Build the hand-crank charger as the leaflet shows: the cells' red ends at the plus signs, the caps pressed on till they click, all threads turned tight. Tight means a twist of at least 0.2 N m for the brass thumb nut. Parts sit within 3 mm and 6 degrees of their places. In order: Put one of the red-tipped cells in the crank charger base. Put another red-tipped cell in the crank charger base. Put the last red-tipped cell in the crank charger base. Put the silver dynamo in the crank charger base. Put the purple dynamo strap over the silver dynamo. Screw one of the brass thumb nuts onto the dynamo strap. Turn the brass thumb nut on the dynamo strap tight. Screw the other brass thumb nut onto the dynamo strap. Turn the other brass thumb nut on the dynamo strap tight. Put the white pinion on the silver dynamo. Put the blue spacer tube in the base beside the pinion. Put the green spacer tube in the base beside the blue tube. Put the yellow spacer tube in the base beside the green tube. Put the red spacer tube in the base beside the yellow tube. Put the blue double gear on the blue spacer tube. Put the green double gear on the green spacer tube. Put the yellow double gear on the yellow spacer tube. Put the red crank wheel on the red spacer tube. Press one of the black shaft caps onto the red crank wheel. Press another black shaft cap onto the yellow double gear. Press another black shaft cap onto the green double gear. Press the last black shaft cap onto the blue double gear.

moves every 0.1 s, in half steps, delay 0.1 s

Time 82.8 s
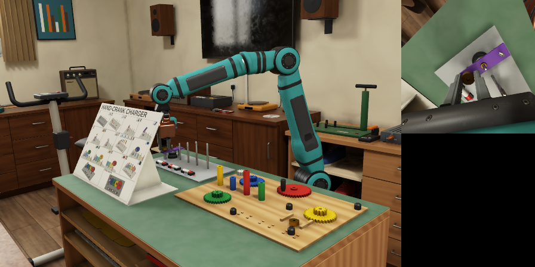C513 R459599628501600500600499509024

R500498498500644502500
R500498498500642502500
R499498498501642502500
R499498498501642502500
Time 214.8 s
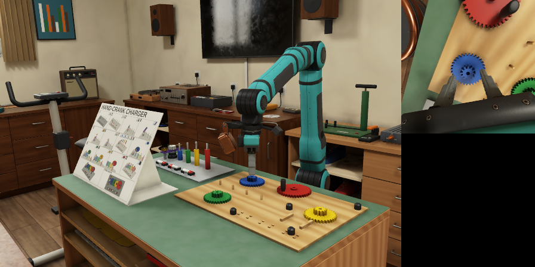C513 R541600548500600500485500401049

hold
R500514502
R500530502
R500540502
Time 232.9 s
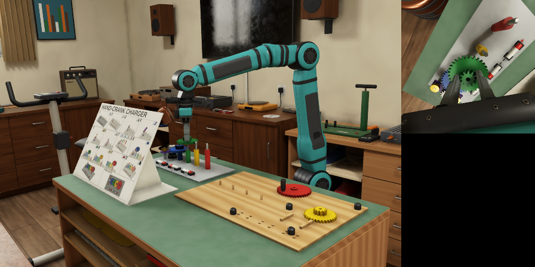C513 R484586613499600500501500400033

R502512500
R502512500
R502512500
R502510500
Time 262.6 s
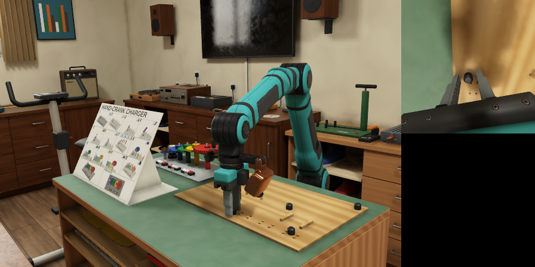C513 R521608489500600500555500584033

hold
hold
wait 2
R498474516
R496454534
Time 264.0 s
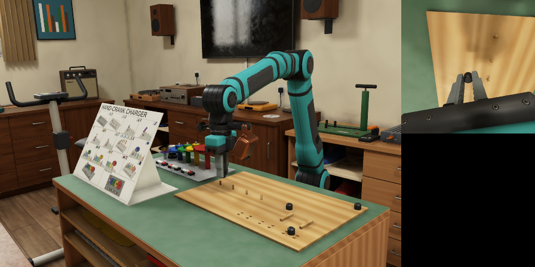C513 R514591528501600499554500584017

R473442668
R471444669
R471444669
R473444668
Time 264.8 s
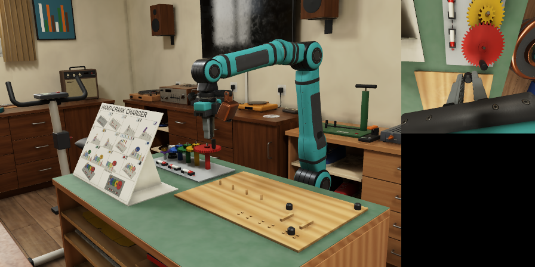C513 R505574581501600499555501584017

R491538556
R496544527
R499530510
hold
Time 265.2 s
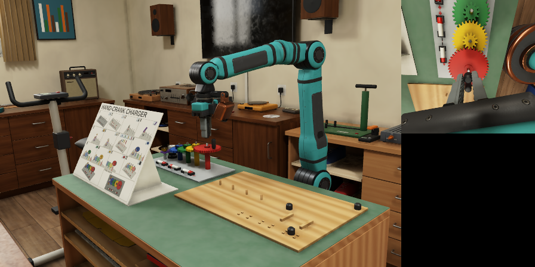C513 R503579591501600500555500584017

hold
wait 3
R502498499
R503500498
hold
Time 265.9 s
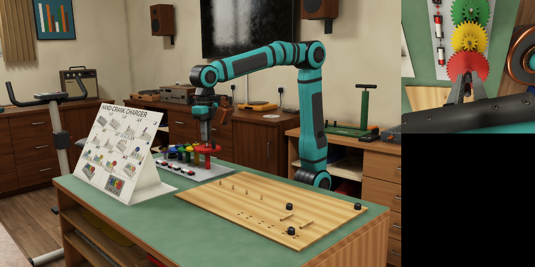C513 R504581591500600500555500584017

hold
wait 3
R501500502
R501502502
R501508502
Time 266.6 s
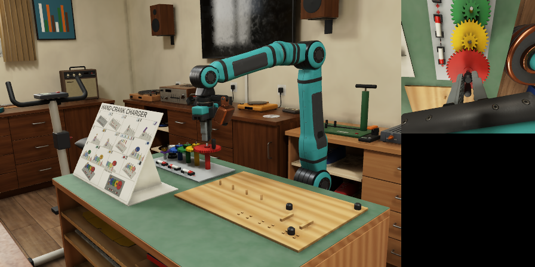C513 R504581590500600500555500584017

R503510501
R503512501
R503512501
R501512502
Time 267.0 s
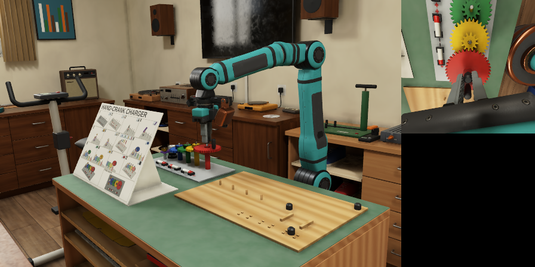C513 R504583590500600500555500584017

R501512502
R501512502
R503510501
R503512501
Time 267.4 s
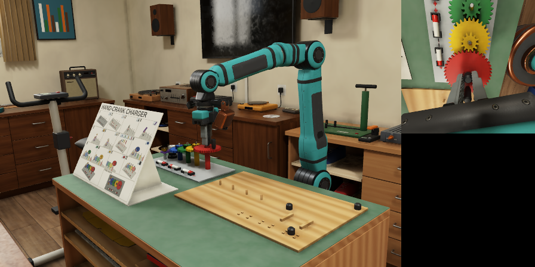C513 R504585590500600500555500584017

R502514499
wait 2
R503502501
R503494501
R503492501
hold
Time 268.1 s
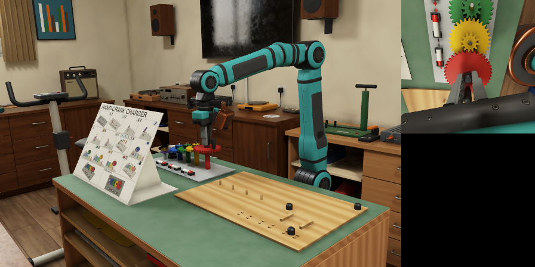C513 R504585590500600500555500584017

hold
R503496501
hold
hold
hold
R503498501
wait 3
R503498501500500500510
R503498501500500500509
hold
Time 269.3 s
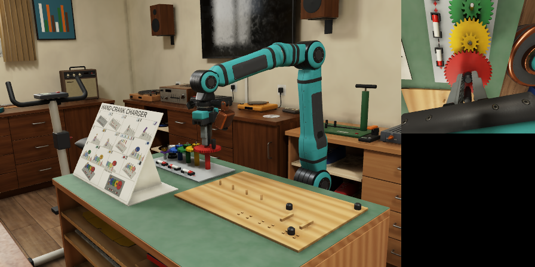C513 R504585590500600500555500584026

hold
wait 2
R503468501
R507440493
R524420460
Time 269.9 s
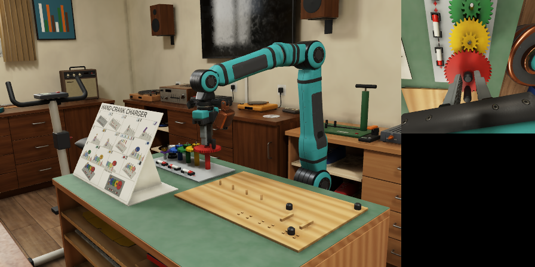C513 R504582590500600500555500584026

R548426423500500500503
R570458383
R583494360
R591526350
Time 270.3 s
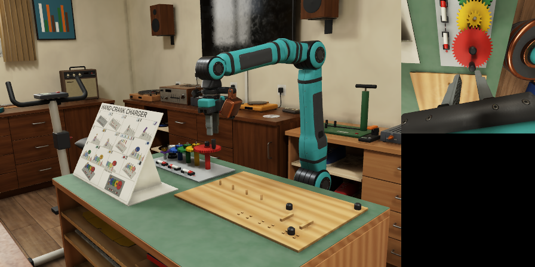C513 R513573575500600500555500584029

R593540346
R593546346
R592548345497500499503
R592548345
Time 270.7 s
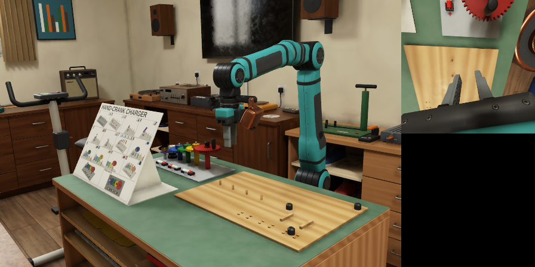C513 R528580549500600500555500584032

R593550346
R593550346
R593548346500500500500
R593548346
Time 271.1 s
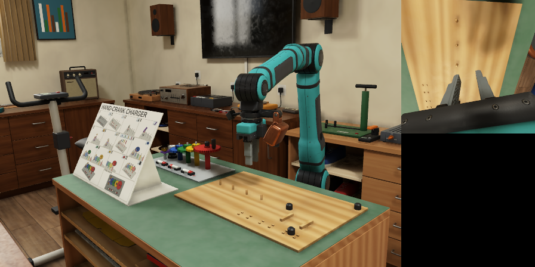C513 R543588524500600500555500584032

R590548348500500500503
R582544363
R571540382
R551538417
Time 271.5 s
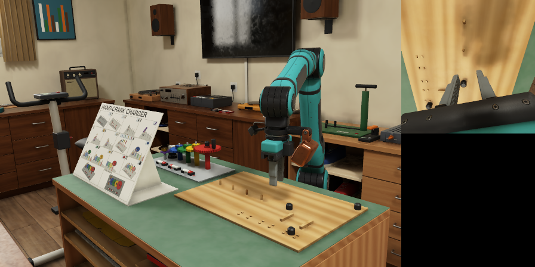C513 R556596500499600501555499584035

R531536449
R514526477
hold
hold
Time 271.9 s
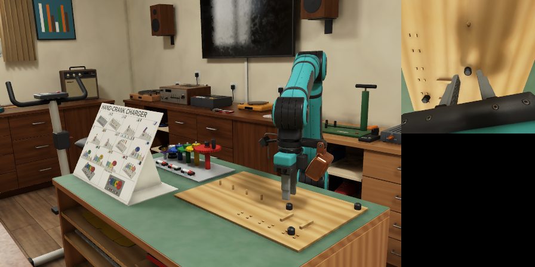C513 R560601494500600501555500584035

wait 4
R501498504
hold
hold
R499496503
hold
hold
R499514503497500499500
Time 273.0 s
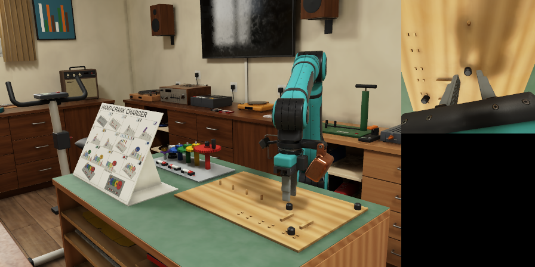C513 R560601494500600501555500584035

R499530503
R499540503
R500536500
R501522502
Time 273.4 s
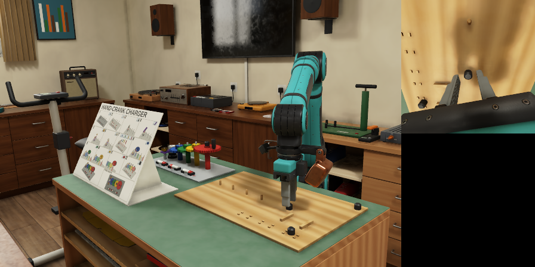C513 R560606494500600500555500584035

hold
hold
hold
R499498503500500500465
hold
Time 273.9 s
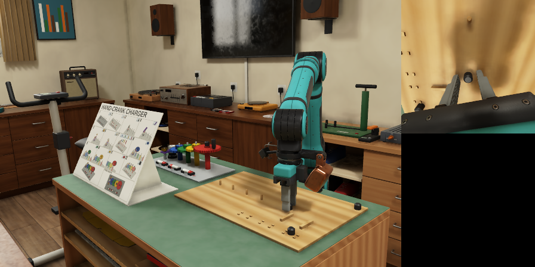C513 R560608494500600499555500584035

hold
hold
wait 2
R488488525
R471476550
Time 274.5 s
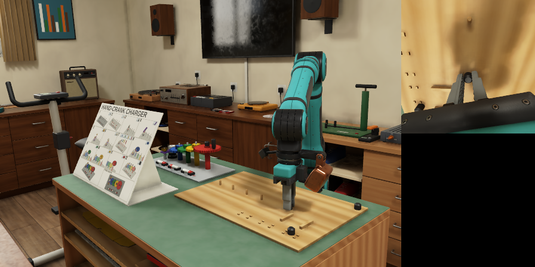C513 R560608494500600500555500584017

R448460589
R430450617
R418442635
R414440642
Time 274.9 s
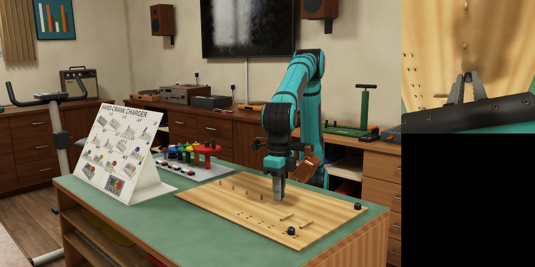C513 R552603508500600499555501584017

R413438645
R413438648
R411438649
R410438647
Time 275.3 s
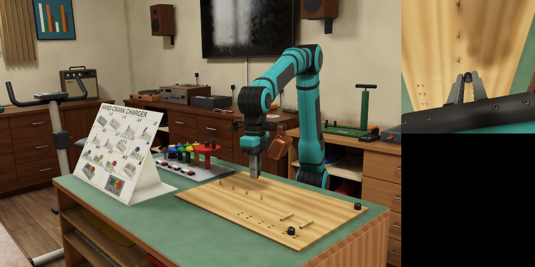C513 R537593531501600499555501584017

R410438647
R410438647
R411438649
R411440649
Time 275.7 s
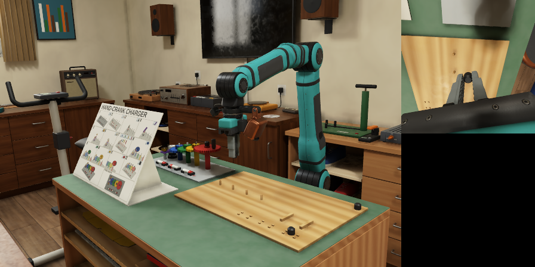C513 R523583554501600499555501584017

R411444649
R409454650
R410472652503500501500
R411492649
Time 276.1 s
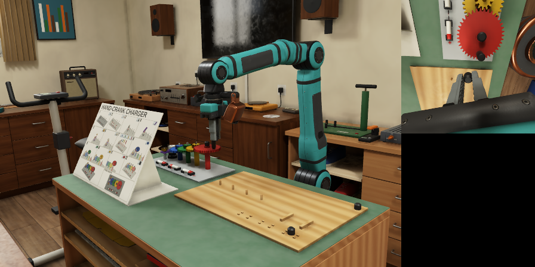C513 R508575578501600499555501584017

R418514634
R431528614
R455538577
R475540542
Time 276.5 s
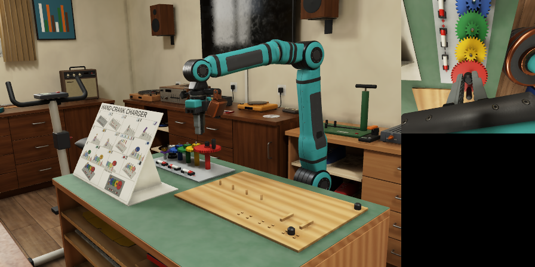C513 R495577600501600499555500584017

R489528517
hold
R501504502
hold
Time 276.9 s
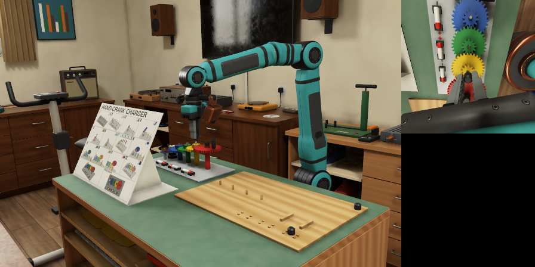C513 R493582603500600500555500584017

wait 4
R502498499
R503498498
hold
hold
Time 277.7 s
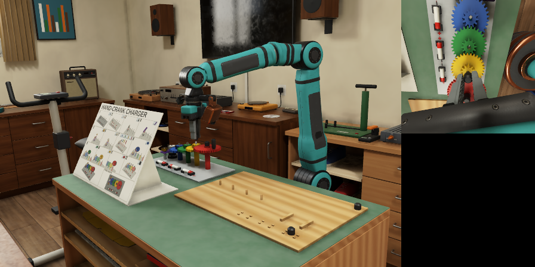C513 R493582603500600500555500584017

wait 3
R501500502
R501504502
R501508502
R502512499
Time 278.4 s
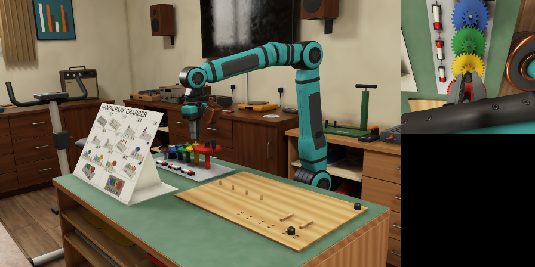C513 R493582603500600500555500584017

R502512499
R502512499
R503512501
R503512501
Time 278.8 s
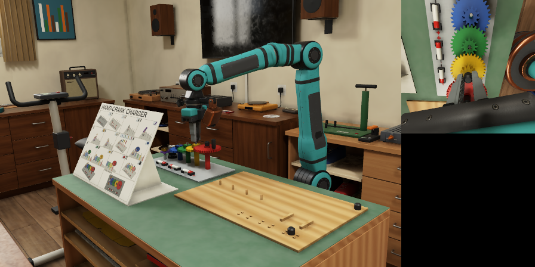C513 R493585603500600500555500584017

R503512501
R503512501
R503514501
hold
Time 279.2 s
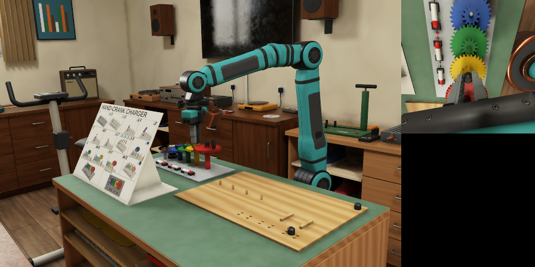C513 R493586603500600500555500584017

R503512501499500498500
hold
hold
hold
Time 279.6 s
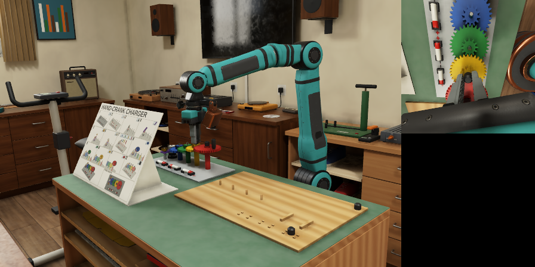C513 R493586603500600499555501584017

R503502501
R503494501
R503492501
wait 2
R503496501
hold
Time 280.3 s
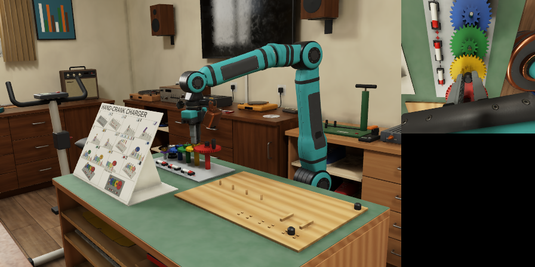C513 R493586603501600499555500584017

hold
hold
R503498501
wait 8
R503498501500500500510
R503498501500500500509
hold
hold
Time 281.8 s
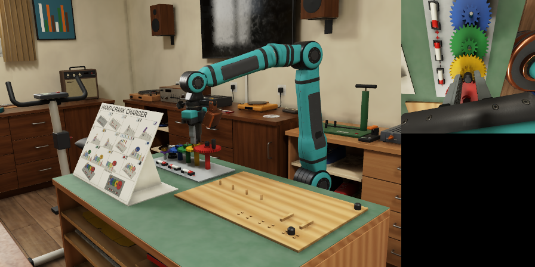C513 R493586603501600499555500584026

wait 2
R507470496
R517444486
R547430458
R578436425
R606456395
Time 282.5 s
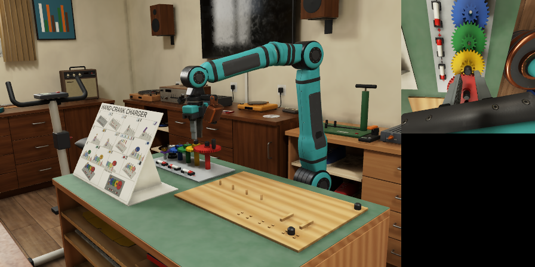C513 R497579599501600499555500584026

R623476381500500500503
R629498375
R631516374
R629526373
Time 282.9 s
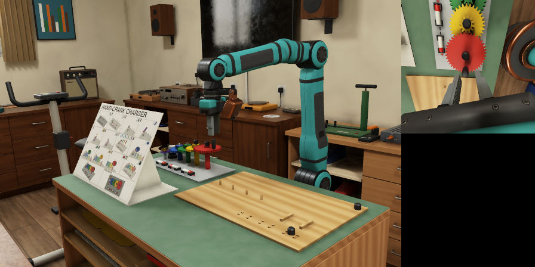C513 R516575580500600500555500584029

R629530372
R632532373
R632532373
R632532373
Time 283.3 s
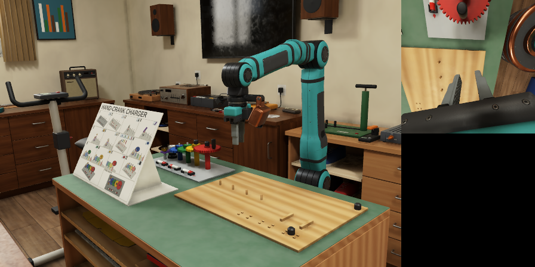C513 R537580559500600500555500584029

R629532372499500498503
R629532372
R630532374
R632532373
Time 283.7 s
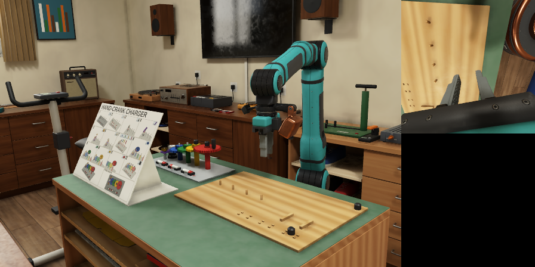C513 R557585538500600500555500584032

R630532374
R630532374
R630532374
R630532374
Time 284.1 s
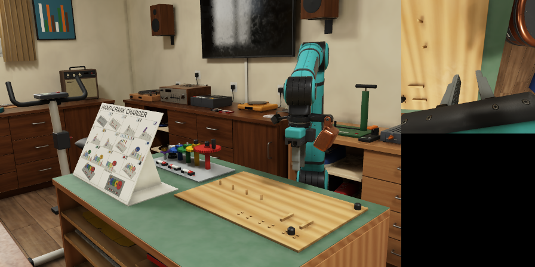C513 R579591518500600500555500584032

R627532376
R616528386
R600526401500500500503
R572528431
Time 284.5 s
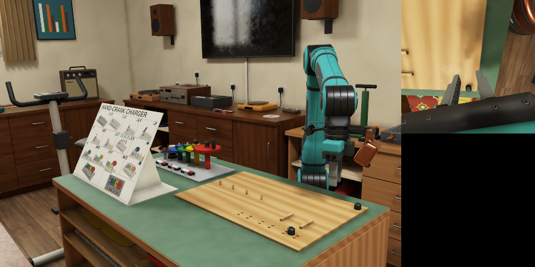C513 R599596498500600500555500584033

R545530459
R521522481
hold
R502502499
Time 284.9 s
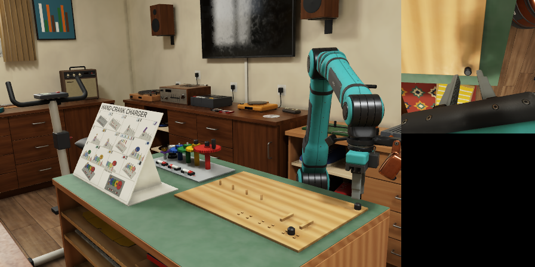C513 R606601490500600501555499584035

hold
hold
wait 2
R499496506
hold
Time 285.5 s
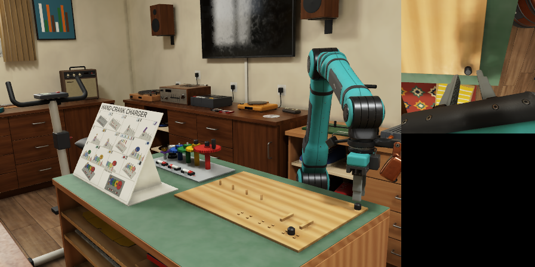C513 R606601490500600501555500584035

hold
hold
hold
R499514503
R499530503497500499500
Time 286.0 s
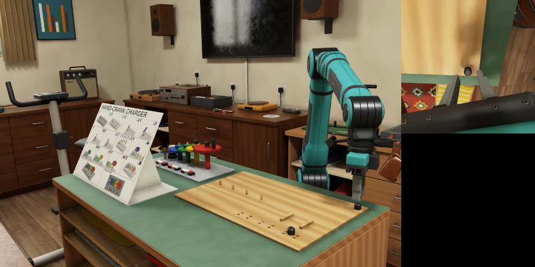C513 R606601490500600500555500584035

R499540503
R499536503
R499522503
R501510502
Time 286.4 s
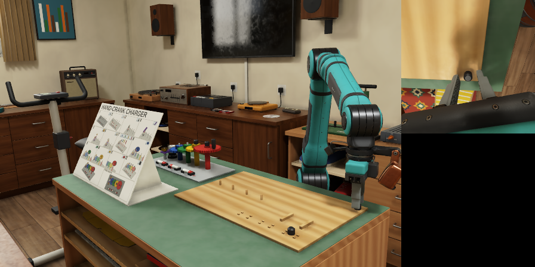C513 R606608491500600500555500584035

hold
hold
hold
R499498503500500500465
hold
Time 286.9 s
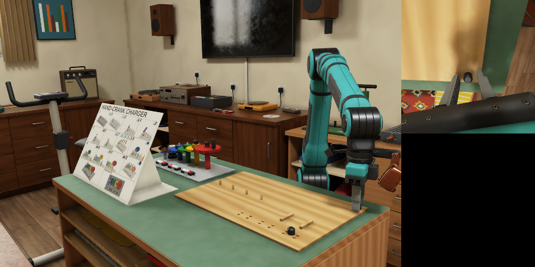C513 R606608490500600499555500584035

hold
hold
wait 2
R483490521
R459482543
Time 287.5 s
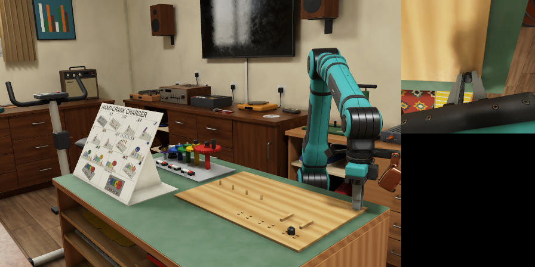C513 R606608491500600500555500584017

R428468576
R404458598
R391452614
R384452622
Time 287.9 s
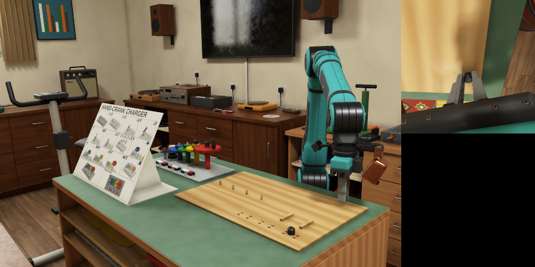C513 R594604502501600499555500584017

R380452624
R378452625
R378450625
R377450626
